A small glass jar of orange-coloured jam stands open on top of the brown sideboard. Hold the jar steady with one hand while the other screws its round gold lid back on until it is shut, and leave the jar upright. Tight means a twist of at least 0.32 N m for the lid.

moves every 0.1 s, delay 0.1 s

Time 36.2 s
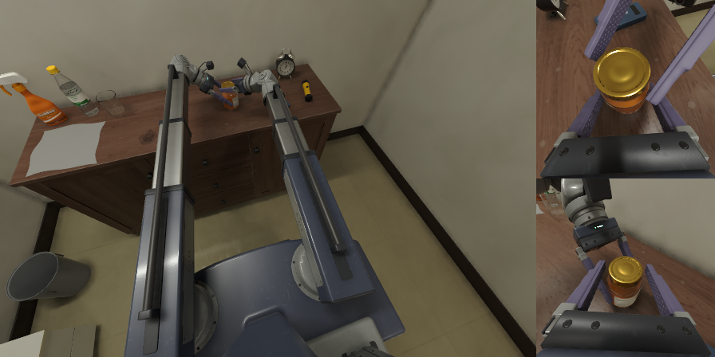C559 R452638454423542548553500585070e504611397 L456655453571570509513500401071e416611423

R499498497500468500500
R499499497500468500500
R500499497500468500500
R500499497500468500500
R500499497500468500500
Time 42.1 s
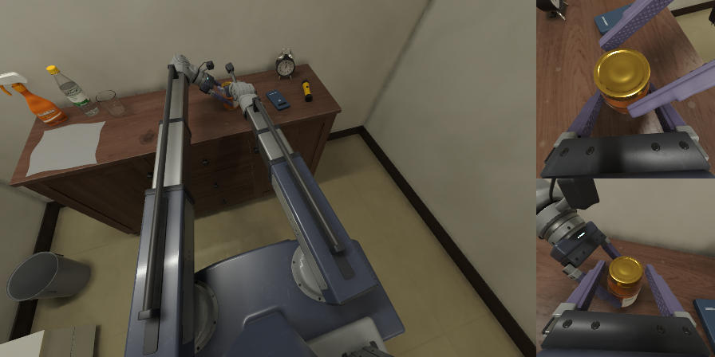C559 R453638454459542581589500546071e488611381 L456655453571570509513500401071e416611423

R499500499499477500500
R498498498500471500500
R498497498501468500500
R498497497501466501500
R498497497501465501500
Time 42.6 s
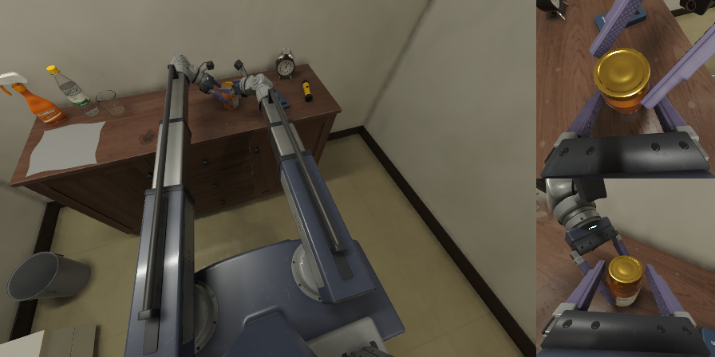C559 R452638454431543559565500576071e502611393 L456655453571570509513500401071e416611423

R499498497500464500500
R499499497500465500500
R499499497500465500500
R500499497500465500500
R500499497500465500500
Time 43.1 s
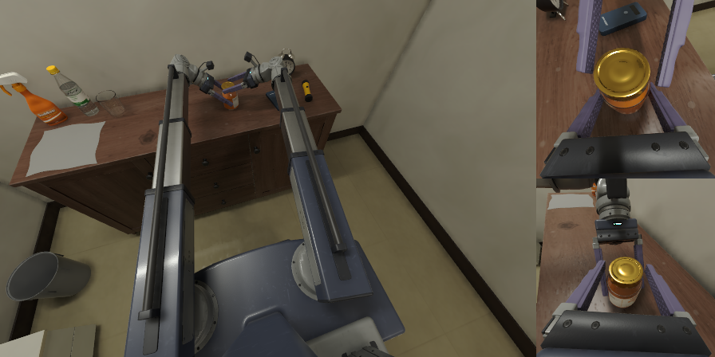C559 R452638453410542509510500599071e512611422 L456655453571570509513500401071e416611423

R501499497500468500500
R500499497500473500500
R500499498499479499500
R500499498499484499500
R500499498500490500500
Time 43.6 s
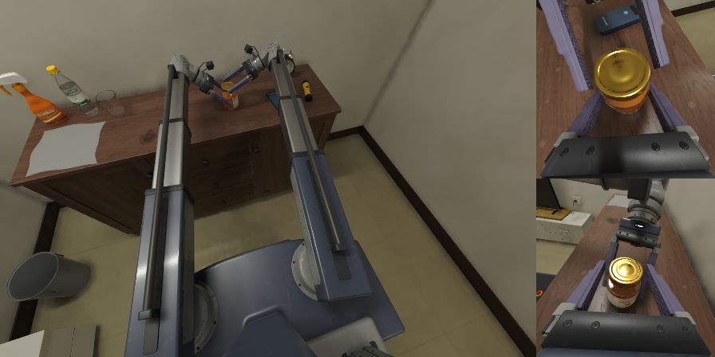C559 R452638452417542464461500592071e508611449 L456655453571570509513500401071e416611423

R500499498
hold
hold
R500499500500500500460
R500499500500500500460
R500498499500500500460
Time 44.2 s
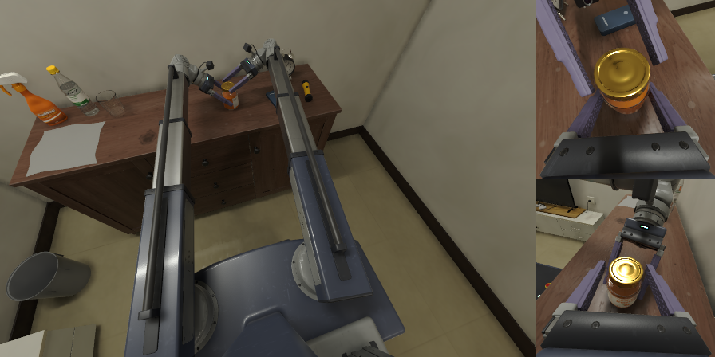C559 R452638452420542457453500588071e506611454 L456655453571570509513500401071e416611423

R500498499500500500460
R500498498500500500460
R500498499500500500490
R500498499500501500490
R500498499500504500490
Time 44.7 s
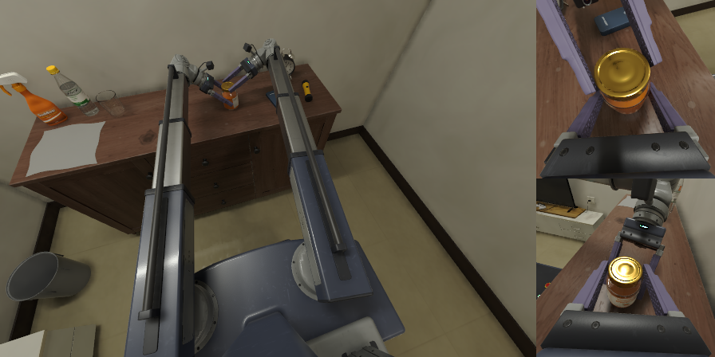C559 R452638452420542457453500588060e506611454 L456655453571570509513500401071e416611423

R500498499500508500500
R500498499500513500500
R500498500500518500500
R500498500500520500500
R500498500500521500500
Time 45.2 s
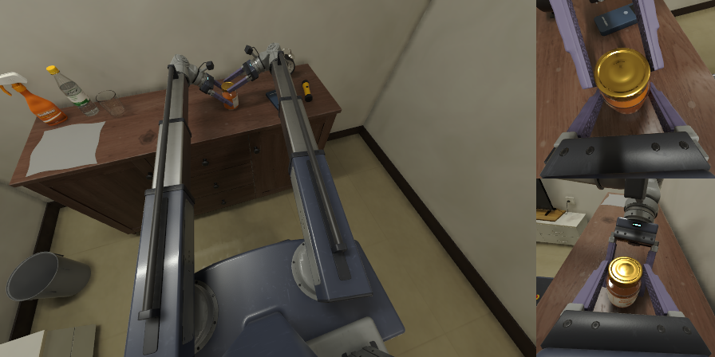C559 R452638452413542475472499596060e509611445 L456655453571570509512501401071e416611422

R500498500500521500500
R500498500499520500500
R500498501499520500500
R500498500500521500500
R501498500500521500500
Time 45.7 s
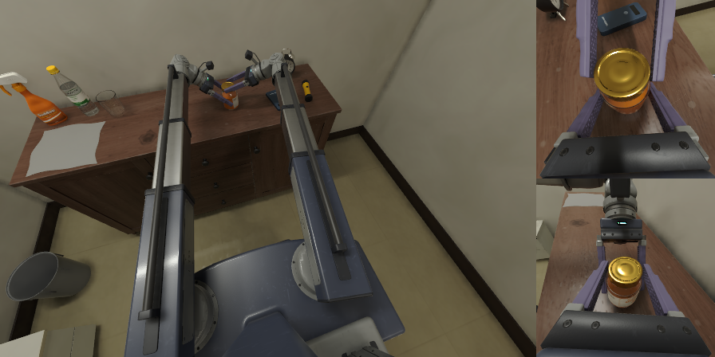C559 R452638453410542507507500600060e512611426 L456655453571570509512500401071e416611422

R501498500500521500500
R501498500499521500500
R501498500499521500500
R501498500500520500500
R501498499500518500500
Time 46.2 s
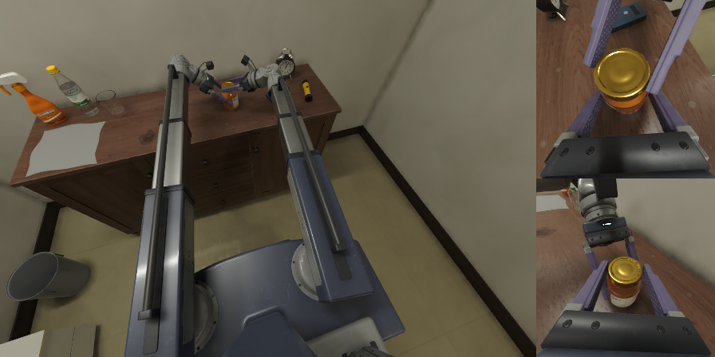C559 R452638454418543538542500591060e508611407 L456655453571570509512500401071e416611423

R501498499500516501500
R501498499500514501500
R501498500500513501500
R501498500500513501500
R502498500500514501500
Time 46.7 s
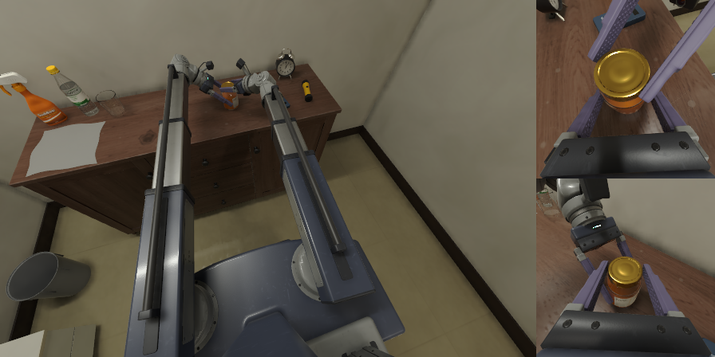C559 R452638454430543557563500578060e503611395 L456655453571570508511500401071e416611423

R502498499500515500500
R501498499500514501500
R501498499500513501500
R501498500500511501500
R501498500500510500500
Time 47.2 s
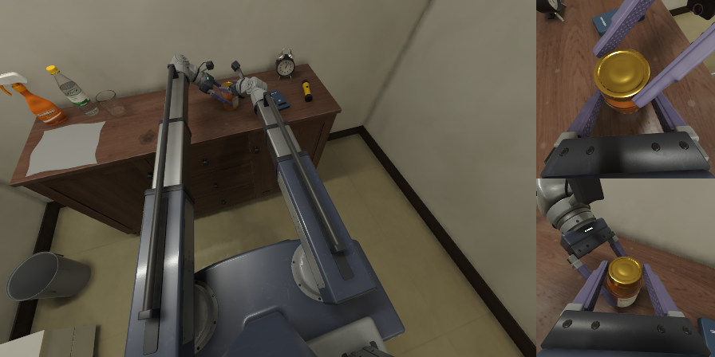C559 R453638454443543570578500563060e496611387 L456655453571570508511500401071e416611423

R501498499500507501500
hold
hold
R500498499500500500500 L500498499500500500500
hold
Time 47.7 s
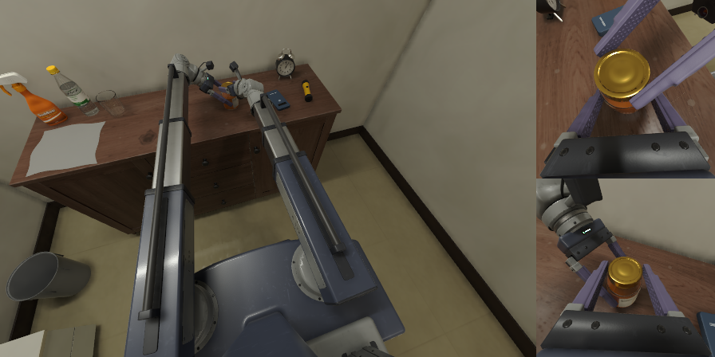C558 R459642456448543574582500557060e499615385 L462659454571570506508500400071e422615425

hold
hold
L500497499
hold
hold
L500498499
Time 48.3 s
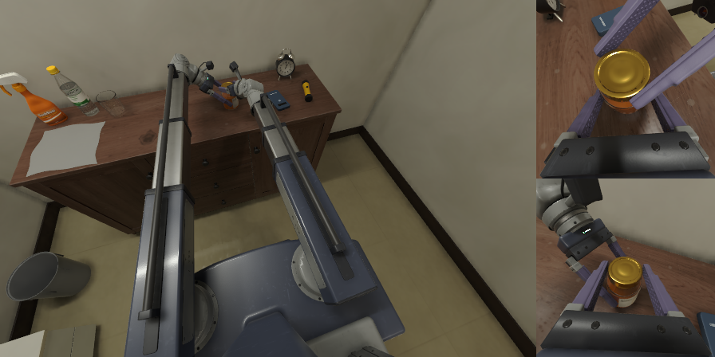C558 R459642455448543574582500557060e499615385 L462659454571570506508500400071e422615425

hold
R500499499500500500520 L500499499500500500510
hold
hold
hold
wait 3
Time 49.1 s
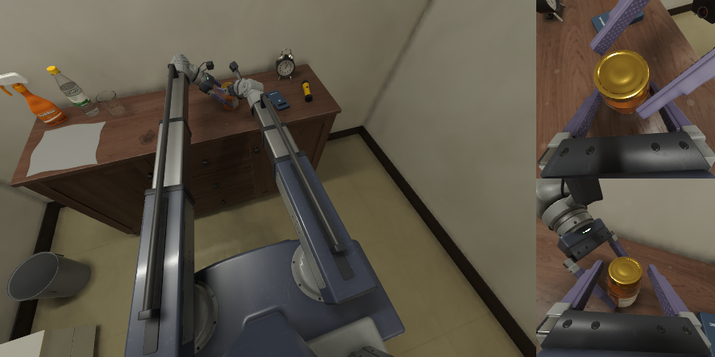C558 R459642456448543574582500557080e499615385 L462659454571570506508500400080e422615426

hold
R501495499502501501500 L498499500500499499500
R502488499505503504500 L493498499500497499500
R505480499508502506500 L486495498501497497500
R510473499510501507500 L479491497501499496500
R520472500510501507500 L475489497501500494500
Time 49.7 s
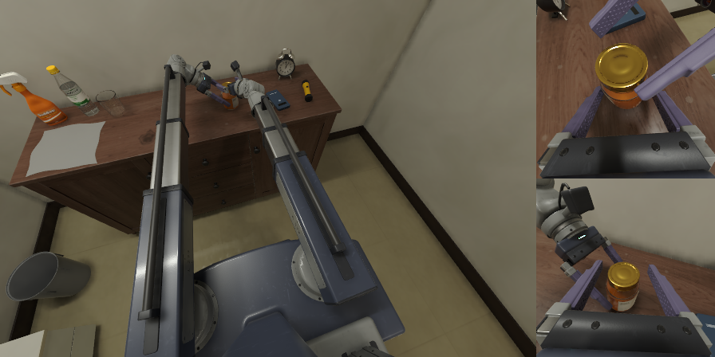C559 R454633454446535577582500557080e495611383 L452654452573568509512501401080e413611422

R530479502508500505500 L474488497501500494500
R536486503505500503500 L474487496501500493500
R538491504503500502500 L474487496501500493500
R537493503 L475488496500500494500
R533495503501500501500 L478489496500500495500
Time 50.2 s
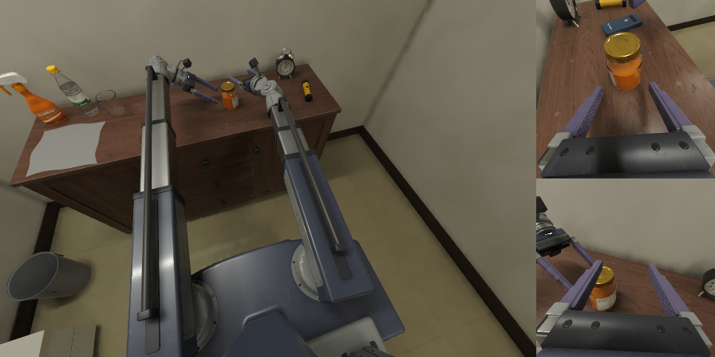C559 R470626456445523580582500557080e508611381 L439649451580560510513501401080e398611421

R527496502501500501500 L482490497501500495500
R519497502 L487492498501500496500
R513498501 L491495498
hold
hold
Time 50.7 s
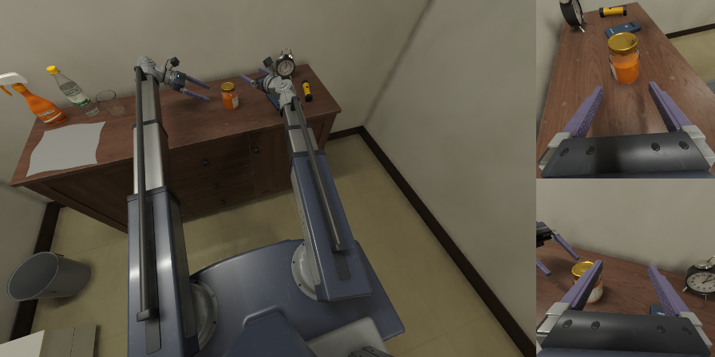C558 R487629458446521581583500555080e523615382 L438650451583555509511500401080e394615422

hold
hold
hold
hold
hold
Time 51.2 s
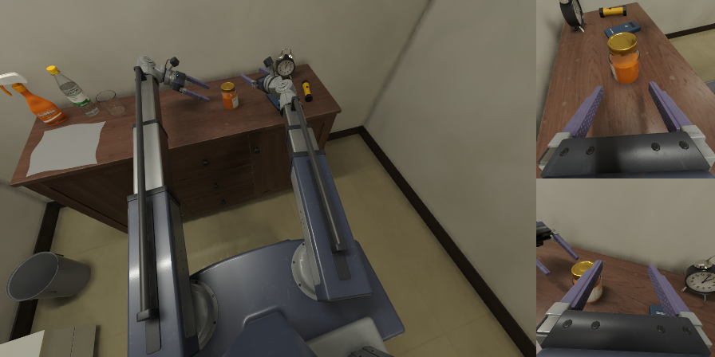C558 R487629458446522581583500555080e523615382 L438650451583555509511500401080e394615422

hold
hold
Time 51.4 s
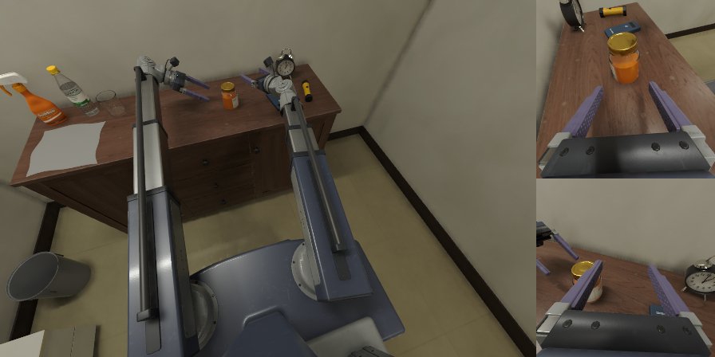C558 R487629458446522581583500555080e523615382 L438650451583555509511500401080e394615422

hold
R501498499
done
